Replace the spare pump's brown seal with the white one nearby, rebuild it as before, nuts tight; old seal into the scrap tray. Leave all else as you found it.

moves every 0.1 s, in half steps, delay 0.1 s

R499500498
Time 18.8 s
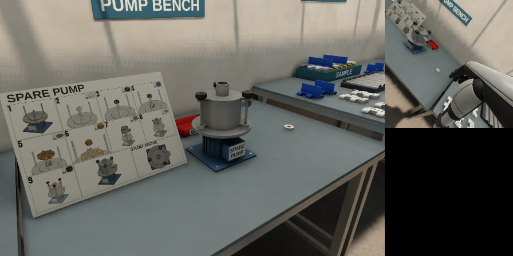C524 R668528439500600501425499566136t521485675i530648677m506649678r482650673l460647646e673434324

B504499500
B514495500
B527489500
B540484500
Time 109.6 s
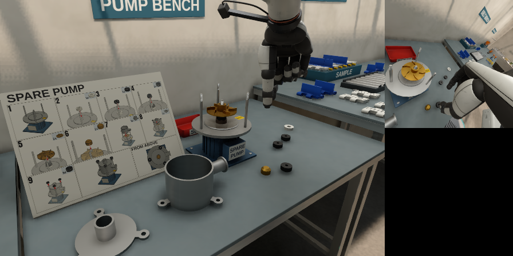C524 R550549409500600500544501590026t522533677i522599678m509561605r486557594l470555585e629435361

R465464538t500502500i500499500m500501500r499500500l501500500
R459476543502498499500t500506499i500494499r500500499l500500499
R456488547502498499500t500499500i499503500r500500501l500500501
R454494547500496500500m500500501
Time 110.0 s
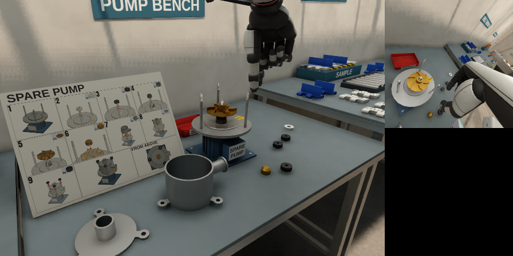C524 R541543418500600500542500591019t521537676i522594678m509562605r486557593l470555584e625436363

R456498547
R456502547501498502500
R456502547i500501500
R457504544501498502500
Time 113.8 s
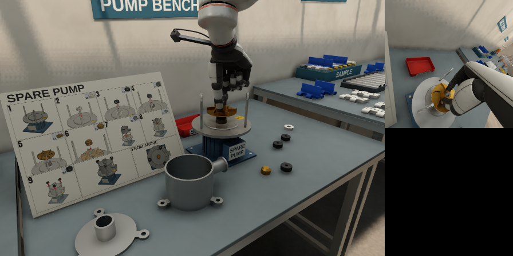C524 R522564436500600500536500593008t522545676i522587678m509562594r487558584l470558575e600448375

R502466499
R502460499m500501497r500502498l500501499
R503448501
R503438501
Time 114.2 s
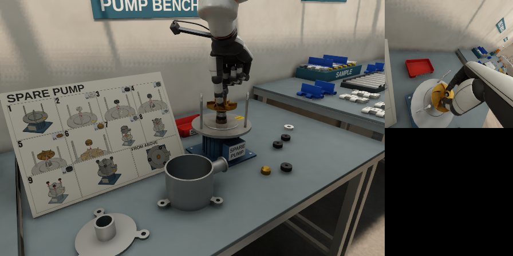C524 R522559436500600500536500593009t522545676i522587678m509563590r486559580l469559573e602447374

R503424501
R504418496
R512426471500498500500
R523446444500496500500
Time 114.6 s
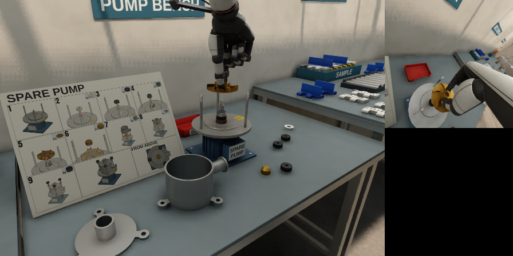C524 R523544436500600500536500593009t522545676i522587678m510563589r486560580l469559572e608444372

R531476419
R537500408502498499500
R537516403499496498500
R538520402
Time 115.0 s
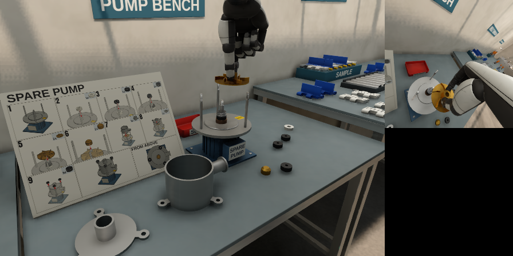C524 R528538420499600501534500594009t522545676i522587678m510563589r486560580l469559572e617439365

R538522402497498499500
R537526405499498498500
R536538411499496498500
R533554419497496499500
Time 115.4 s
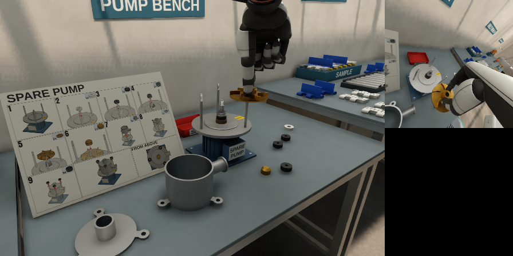C524 R536543399500600501532499595009t522545676i522587678m510563589r486560580l469559572e625436360

R526574436497496499500
R520588454497496499500
R513600473
R507602487498496501500
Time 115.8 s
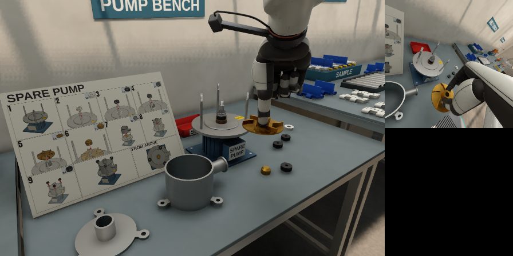C524 R541558385500600501529499596009t522545676i522587678m510563589r486560580l469559572e622437357

R504604496
R504602500498496501500
R503598501
R503592501498498501500
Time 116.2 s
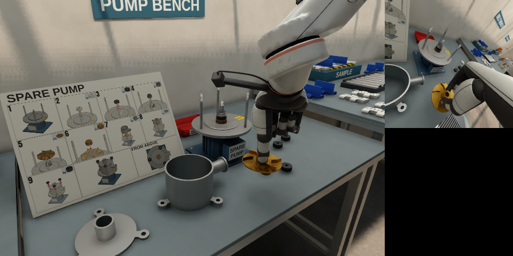C524 R542581383500600501526499596009t522545676i522587678m510563589r486560580l469559572e609442355

R503576501498498501500
R503556501
R503536501
R503524501t501517495i503481494m500501500r499501499
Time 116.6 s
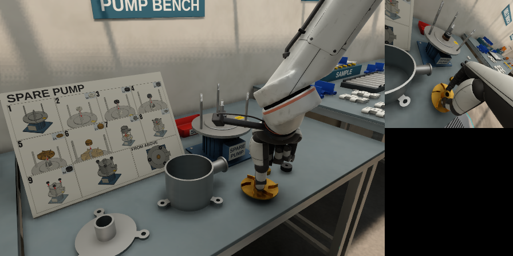C524 R542599383500600500525500597009t522545676i522587678m510563589r486560580l469559572e597449354

Rt500506498i501494498m500501500r500501500
R503500501t500499500i500501500m500499500r500499500
R503498501t500499500i500501500m500499500r500499500
Rt500498500i500502500
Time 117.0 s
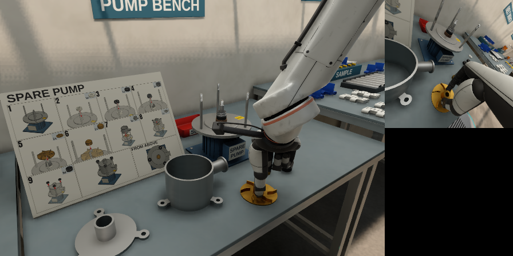C524 R542602383500600500525500597011t522543676i522589678m510563589r486560580l469559573e594451354

Rt500498500i500502500
Rt500495500i499506500m500500503r500500502l500499502
Rm500499507r500497504l500500504
Rt500497500m499499511r500498508l501497507
Ri500501500l501499504
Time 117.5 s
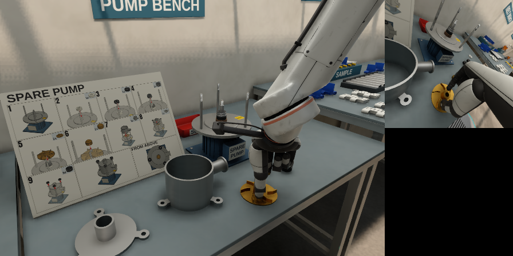C524 R542602383500600500525500597019t522538676i521595678m510562593r486558583l469559575e594451354

Rr500500504l501497506
Rm500500503r500500503l501498504
Rm500500503r500500503l501498504
Rm500500503r500500503l500500503
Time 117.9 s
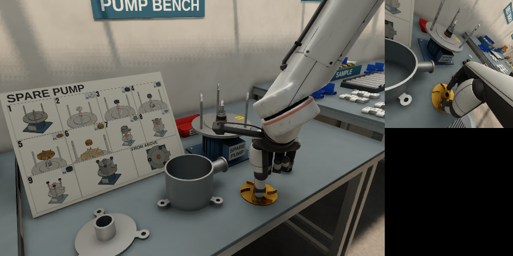C524 R542602383500600500525500597020t521538676i521596678m509561600r486557589l470555582e594451354

Rm500500503r500500503
Rm500500503r500500503
R503492501m500501503
R503482501l501500500
R503468501
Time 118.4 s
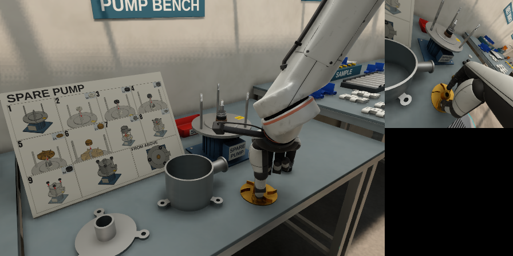C524 R542601383500600500525500597020t521538676i521596678m509561604r486557593l469556584e595451354

R500460500
R500466500
R503478501
R503490501
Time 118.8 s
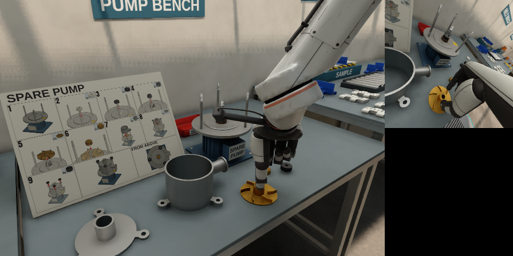C524 R542594383500600500525500597020t521538676i521596678m509562605r486557594l470556584e600447355

hold
hold
hold
Rt500498501i500502500m500500501
Rt499487503i500515503m499501513
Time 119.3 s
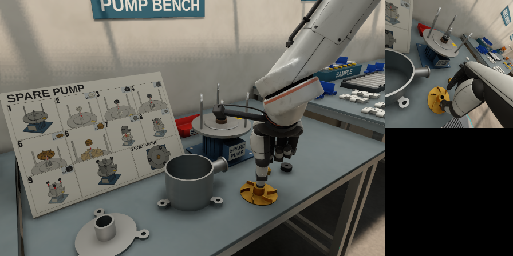C524 R542593383500600500525500597020t521538676i521596678m509562605r486557594l470556584e601447355

Rt499469503i503532503m497520549
Rt500456499i508543499m496559567
Rt501462497i508533497m497579556
Rt501475496i509521496m503564525
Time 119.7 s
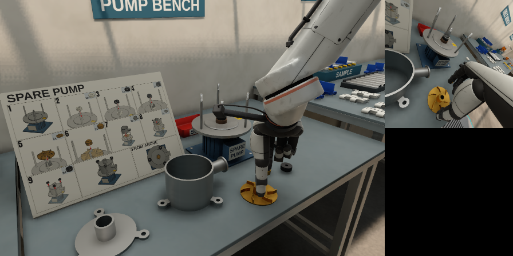C524 R542593383500600500525500597093t521501679i526635680m505596667r486557594l470556584e601447355

Rm504535503
Rm503513499
Rm501506499
R501492502t500506501i501493501m500494500
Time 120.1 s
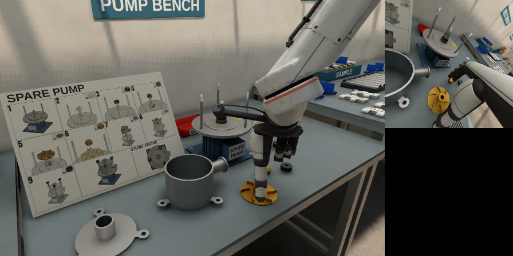C524 R542593383500600500525500597136t521485675i533648677m509648678r486557594l470556584e601447355

R503480501t500512502i500487501m500489500
R503462501t500515501i500487500m500488500
R502442499t500513500i500489500m500488500
R500426500t500510500i500489500m500488500
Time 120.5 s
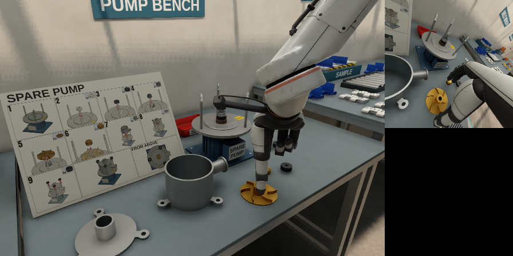C524 R542588383500600500525500597116t522498677i533634678m509637678r486557594l470556584e604445355

R502420499t500511500i500488500m500488500
R503418501t500512500i500489500m500488500
R501420502t500510500i500489500m500488500
R500420504t500510500i500488500m500488500
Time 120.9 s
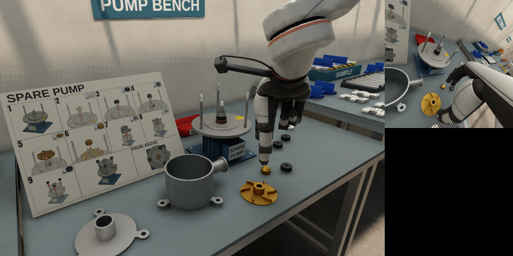C524 R542570383500600500525500597087t522512677i533620678m509621678r486557594l470556584e616439356

R497418508t500509500i500488500m500488500
R496422518t500509500i500488500m500488500
R491426531t500509500i500489500m500488500
R487436545t500509500i500495500m500495500
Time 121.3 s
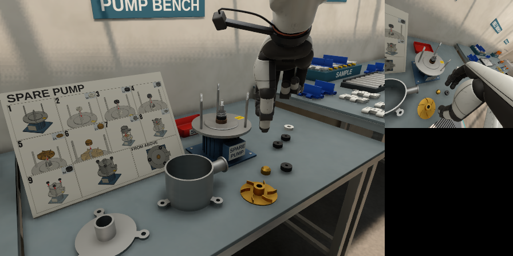C524 R541553386500600500525500597061t522523677i533605678m509606678r486557594l470556584e626436357

R481448556t500504500i500499500m500499500
R478462567t500505499i500496499m500496499r500500499l500500499
R476476572500502500500t500501500i500498500m500497500r499500500l500500501
R473486576t500501500i500499500m500499500l500500501
